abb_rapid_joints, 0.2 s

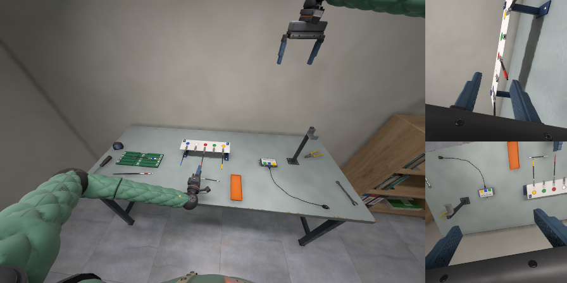R joints 124 47 -107 93 -67 97 -136, 798 -297 742, 0 0 -100, 0 100 0, 110. L joints 54 41 -109 108 -51 -77 -157, 697 109 140, 99 -15 -1, 0 8 -100, 44. Torso joints 915. Camera 148 3 881, 74 3 -67, 4 -100 0
T_ROB_R: MoveAbsJ [123.8,46.9,-106.6,92.5,-67.4,97.5,-136.1], vmax, fine, tool0;
T_ROB_R: g_MoveTo 110.0;
T_ROB_L: MoveAbsJ [53.7,40.5,-109.3,108.3,-50.9,-77.2,-156.6], vmax, fine, tool0;
T_ROB_L: g_MoveTo 43.9;
Set_torso [914.6];

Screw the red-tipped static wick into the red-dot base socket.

T_ROB_R: MoveAbsJ [123.6,46.8,-106.6,92.3,-67.4,97.4,-136.3], vmax, fine, tool0;
T_ROB_L: MoveAbsJ [53.9,41.1,-109.4,110.0,-50.9,-78.0,-157.4], vmax, fine, tool0;
